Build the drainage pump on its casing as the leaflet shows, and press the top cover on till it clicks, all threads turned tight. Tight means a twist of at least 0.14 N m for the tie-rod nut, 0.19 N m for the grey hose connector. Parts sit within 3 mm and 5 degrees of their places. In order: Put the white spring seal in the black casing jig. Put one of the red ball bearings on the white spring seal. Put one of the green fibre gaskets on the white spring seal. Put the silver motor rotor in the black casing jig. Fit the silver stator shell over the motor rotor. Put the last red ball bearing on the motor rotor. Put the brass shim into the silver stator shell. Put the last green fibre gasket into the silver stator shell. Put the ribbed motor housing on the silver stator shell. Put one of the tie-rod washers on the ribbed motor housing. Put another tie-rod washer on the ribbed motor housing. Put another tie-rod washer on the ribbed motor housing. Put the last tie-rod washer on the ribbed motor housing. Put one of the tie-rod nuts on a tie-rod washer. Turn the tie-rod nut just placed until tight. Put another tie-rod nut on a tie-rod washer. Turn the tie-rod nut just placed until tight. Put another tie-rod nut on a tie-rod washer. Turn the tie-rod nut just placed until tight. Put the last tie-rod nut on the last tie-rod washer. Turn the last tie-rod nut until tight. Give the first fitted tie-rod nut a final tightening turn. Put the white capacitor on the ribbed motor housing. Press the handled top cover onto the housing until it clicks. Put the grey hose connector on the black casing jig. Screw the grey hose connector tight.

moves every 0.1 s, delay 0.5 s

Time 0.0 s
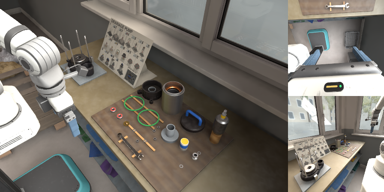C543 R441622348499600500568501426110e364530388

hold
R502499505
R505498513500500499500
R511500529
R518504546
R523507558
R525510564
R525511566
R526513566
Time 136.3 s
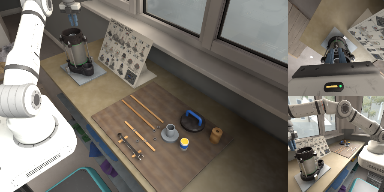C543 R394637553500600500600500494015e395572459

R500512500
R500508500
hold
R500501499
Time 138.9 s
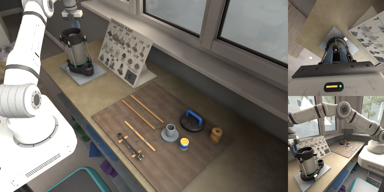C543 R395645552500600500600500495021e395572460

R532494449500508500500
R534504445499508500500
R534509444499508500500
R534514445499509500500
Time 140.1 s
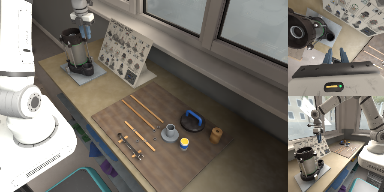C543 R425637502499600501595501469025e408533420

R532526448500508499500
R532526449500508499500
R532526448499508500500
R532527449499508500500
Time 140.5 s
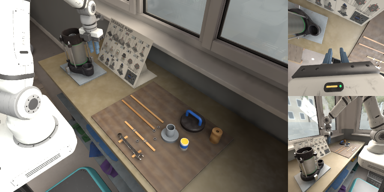C543 R438645482500600500591501459025e411530413

R532528449499507499500
R532528449500507499500
R532529449500508499500
R532530449499508499500
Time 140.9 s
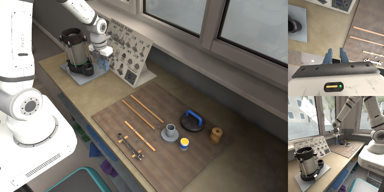C543 R453658457500600501585501447025e420528405

R532530450499508500500
R532530450499507500500
R531530451499507499500
R527527457499507499500
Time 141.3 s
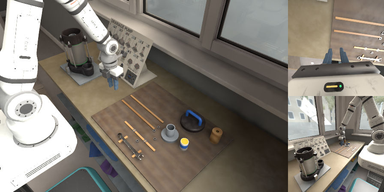C543 R464668437500600501579501439025e429530403

R523523465500505500500
R516517477500503500500
R510511486499502499500
R504505494499501499500
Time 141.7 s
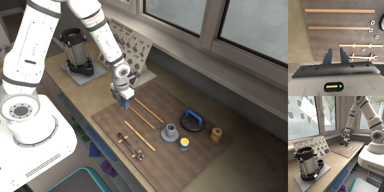C543 R477681415499600500571501430025e445536398

hold
hold
hold
R500505501
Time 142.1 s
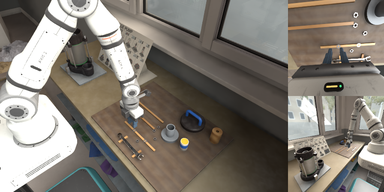C543 R487691399499600501565501424025e459545390

R501511502
R501514502
R500514501
R499511500
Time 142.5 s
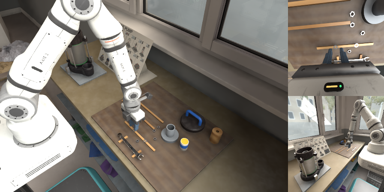C543 R488692399500600500565500424025e460545390

R500507500
hold
hold
R500502500500500500487
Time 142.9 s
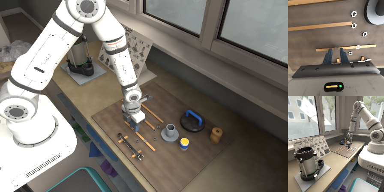C543 R488697399500600500565500424025e464549392

hold
hold
hold
hold
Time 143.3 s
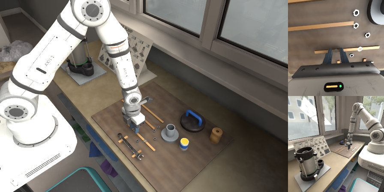C543 R488699399500600500565500424025e465550392

hold
hold
hold
R500494499
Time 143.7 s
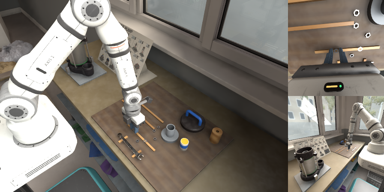C543 R488699399500600500565500424016e465550392

R499484500
R493469507500502500500
R485459517500503500500
R476457528500504500500
R469460537500506501500
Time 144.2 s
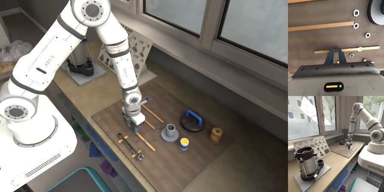C543 R488698399500600500565500424015e464549392

R464464543500507501500
R462467546501507501500
R460470547501507501500
R460472547501508501500
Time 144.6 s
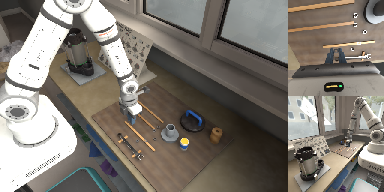C543 R484685404500600500563500422015e454541392

R460474548501508501500
R459476549501507501500
R459477549501507501500
R459478550501508501500
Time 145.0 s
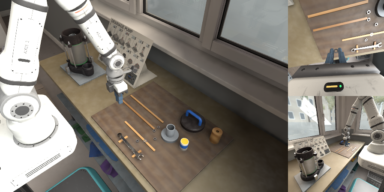C543 R466668425500600500553499415014e429529397

R459478550500508501500
R458479550500508501500
R458481550501508501500
R458482550501508501500
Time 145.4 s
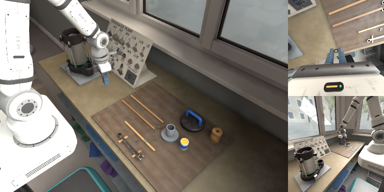C543 R449657445501600500543500410014e415525399

R458482551501508501500
R458483551500508501500
R458484551500508501500
R458485551501508501500
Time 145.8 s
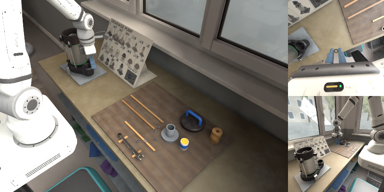C543 R432648467501600500532499405014e408525403

R457485551501508501500
R457486551500508501500
R458488551500508501500
R458489551501508501500
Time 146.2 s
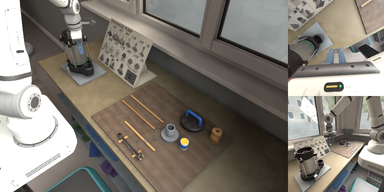C543 R414641488501600499521499402014e402529413

R458491550501508500500
R460494547500508500500
R467499540500506501500
R475503530501505501500
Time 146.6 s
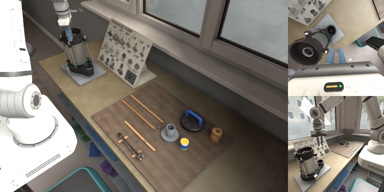C543 R396635510500600499509499400014e396536426

R485507518
R493511509
R498510504
R500507501500501500500
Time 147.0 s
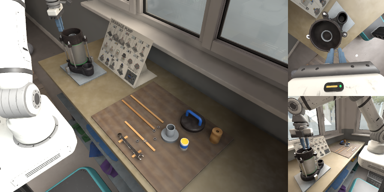C543 R380632530500600499497499400014e389548441

R500503499
hold
hold
hold
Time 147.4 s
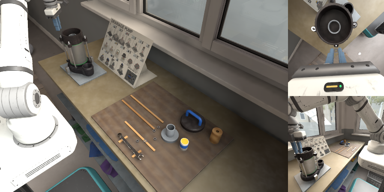C543 R376636536500600500495500400014e387553446

R500505500
R500511500
R500515500
R500515500
R500512500
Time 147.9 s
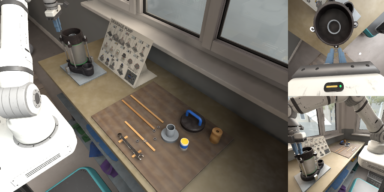C543 R376637535500600500494500400014e386553446

R500508500
R500504500
hold
hold
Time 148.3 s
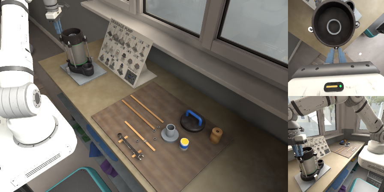C543 R376641535500600500494500400014e386554447

hold
R500503500
R500506500
R500507500
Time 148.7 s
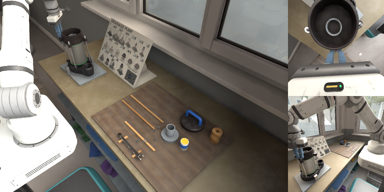C543 R376645535500600500494500400014e386556448

R500506500500500500507
hold
hold
R500500499
hold
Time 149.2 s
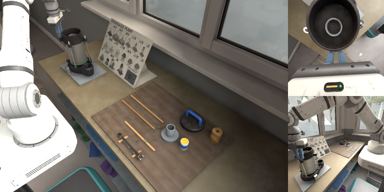C543 R376647535500600500494500400015e386556448

hold
hold
R500492500
R500482500500500500504
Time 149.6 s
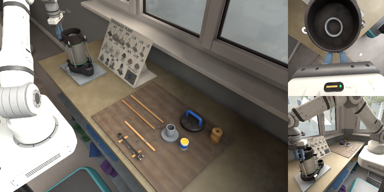C543 R376648535500600500494500400021e386556449

R501468498
R504460495500499500500
R512463485500497500500
R522471473500496500500
R533483461500495500500
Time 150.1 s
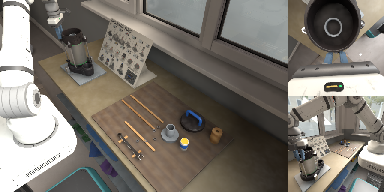C543 R376646535500600500494500400021e386555448

R539493453500493500500
R542502450500493500500
R542508450500493500500
R542512450499493499500
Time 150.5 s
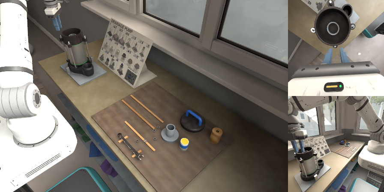C543 R379631531500600500497500400025e389546439

R542515450499493499500
R542517451499493499500
R542518451500493500500
R541519451500493500500
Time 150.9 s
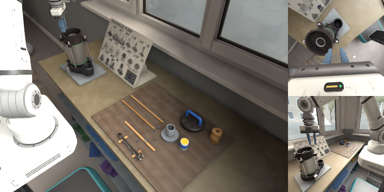C543 R393628514500600501505501400025e395536426

R540520452499493499500
R540521452499493499500
R541522452499493499500
R541522452500493499500
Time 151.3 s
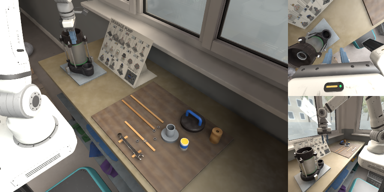C543 R411634492500600500516500401025e401528412

R541523453500493499500
R540524453499493499500
R541524453499493499500
R541524453499493499500
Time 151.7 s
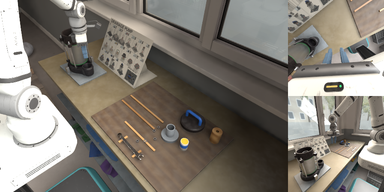C543 R431644468499600500527500404025e407525401

R541525453499493499500
R541526453499493499500
R541527453500493499500
R541527453500494499500
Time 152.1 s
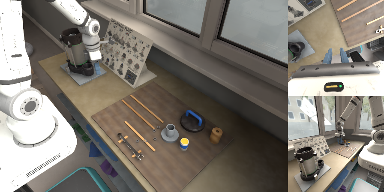C543 R448654447499600500537501407025e415525397

R541527453499494499500
R541527454499493499500
R540528454499493499500
R540529454499494499500
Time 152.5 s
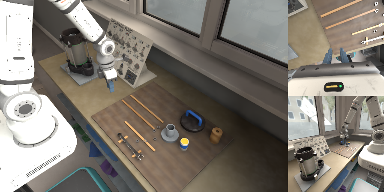C543 R462664429499600500546500411025e424527396

R539529455499494499500
R535526460499494499500
R529522467499495500500
R521516478499497500500
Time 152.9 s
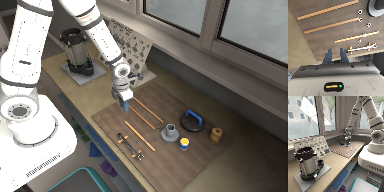C543 R481677407500600501556501417025e446535390

R513511488500498499500
R506505495500499499500
hold
hold
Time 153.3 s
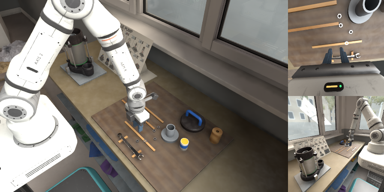C543 R494687390500600500562501422025e458542383

R500500500
R500501500
R500505500
R500510501
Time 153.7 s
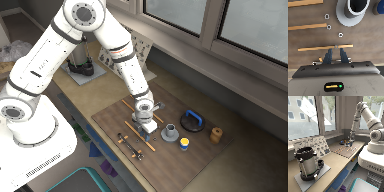C543 R500692384500600500565500424025e465547379

R501514501
R501514500
R500511500
R500506500
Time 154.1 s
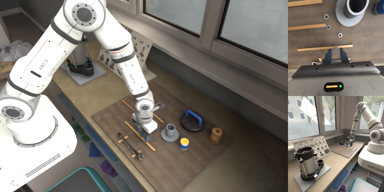C543 R500693384500600500565500424025e465548379

R500503500
hold
hold
R500502500500500500487
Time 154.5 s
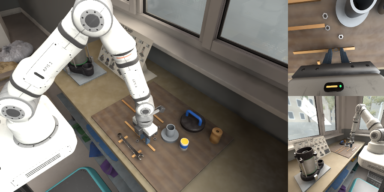C543 R500699384500600500565500424025e469552380

hold
hold
hold
hold
hold
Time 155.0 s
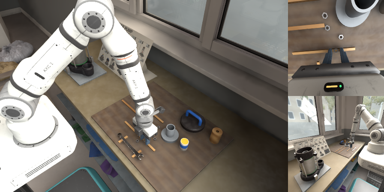C543 R500699384500600500565500424025e469552380

R500502500500500500497
hold
hold
R500494500
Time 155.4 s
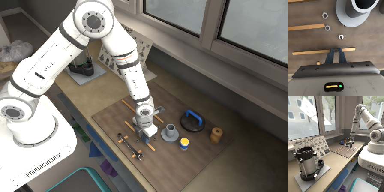C543 R500699384500600500565500424015e469552380

R499484501
R494473509500502500500
R487467520500503500500
R479465535500505500500
R473466547500507500500
R469469553500507500500
R467473554500508501500
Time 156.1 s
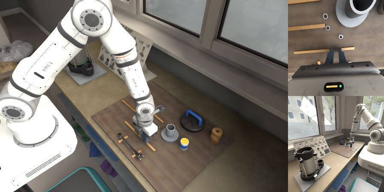C543 R500694384500600500565500424015e465548381

R466475555501508501500
R466476556501508501500
R466477557501508501500
R466478557501508500500
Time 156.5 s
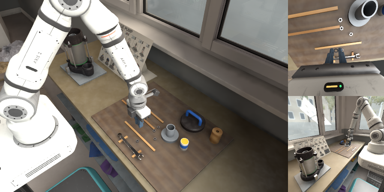C543 R491680401500600500558500419015e449537390

R466479557501508500500
R465480557501509501500
R466481558501509501500
R466481558501508501500
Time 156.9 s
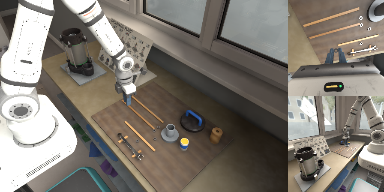C543 R478670421500600500549499413015e437532396

R465481558501508501500
R465481558500508501500
R465482558500508501500
R465483558501509501500
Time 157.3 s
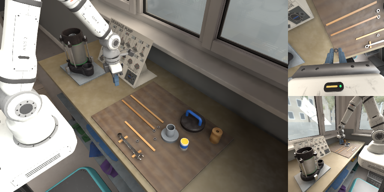C543 R462660448501600500537499407015e422529405

R465483558501509501500
R466484558501508501500
R466484558501508501500
R465484558500508501500
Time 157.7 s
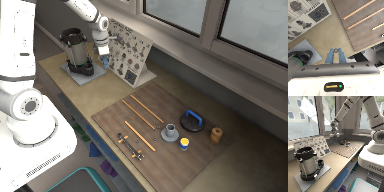C543 R450653470501600499527499404015e417530411

R465485557500508500500
R467487554501508500500
R472489546501507501500
R478492537501505501500
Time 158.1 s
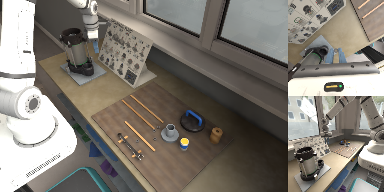C543 R433645498500600500513500401015e410536424

R485495526501504500500
R490497517500503500500
R494498510
R496500507
